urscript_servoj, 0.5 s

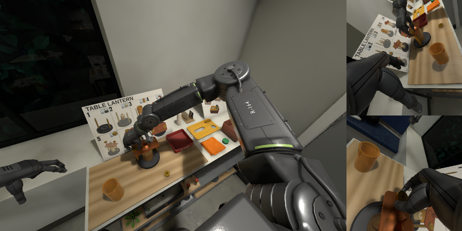R joints 109 33 -125 108 98 -26 2, 485 -35 136, 0 -1 -100, 39 92 -1, 12, tips 14 22 104, 13 55 105, 5 38 53, -8 35 48, -18 35 43. L joints 117 76 -118 121 106 -50 -19, 438 236 207, 0 0 -100, -53 85 0, 81, tips 13 11 103, 20 -89 104, 5 -90 105, -9 -34 55, -18 -33 50. Torso joints 771. Base. Camera 127 -39 591, 67 -38 -64, -49 -87 0
servoj([1.9108, 0.5799, -2.1861, 1.8868, 1.7055, -0.4537, 0.0273]) # right
rq_move(218) # right
set_thumb([0.014, 0.022, 0.104]) # right
set_index([0.013, 0.055, 0.105]) # right
set_middle([0.005, 0.038, 0.053]) # right
set_ring([-0.008, 0.035, 0.048]) # right
set_little([-0.018, 0.035, 0.043]) # right
servoj([2.0441, 1.3275, -2.0536, 2.1145, 1.8554, -0.8754, -0.3395]) # left
rq_move(0) # left
set_thumb([0.013, 0.011, 0.103]) # left
set_index([0.020, -0.089, 0.104]) # left
set_middle([0.005, -0.090, 0.105]) # left
set_ring([-0.009, -0.034, 0.055]) # left
set_little([-0.018, -0.033, 0.050]) # left
set_torso([0.771])
set_base([0.000, 0.000, 0.0000])

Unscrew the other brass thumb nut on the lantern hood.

servoj([1.5748, 0.4809, -1.7606, 1.4284, 2.2466, -1.1979, -1.3842]) # right
rq_move(255) # right
set_thumb([0.013, 0.035, 0.101]) # right
set_index([0.015, 0.041, 0.101]) # right
set_ring([-0.008, 0.035, 0.047]) # right
set_little([-0.018, 0.034, 0.043]) # right
servoj([2.0419, 1.3250, -2.0546, 2.1116, 1.8559, -0.8736, -0.3411]) # left
set_thumb([0.013, 0.010, 0.103]) # left
set_base([0.000, 0.000, -0.0001])
